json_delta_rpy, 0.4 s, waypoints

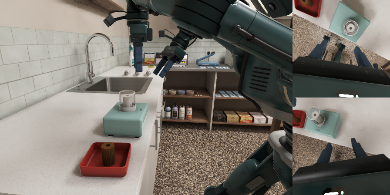R 443 -118 177, 53 29 -79, 48 -88 0, 56. L 491 58 227, 0 0 -100, 28 -96 0, 79. Camera 356 644 302, 17 -94 -29, -98 -18 -1

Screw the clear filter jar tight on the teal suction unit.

{"done": true}
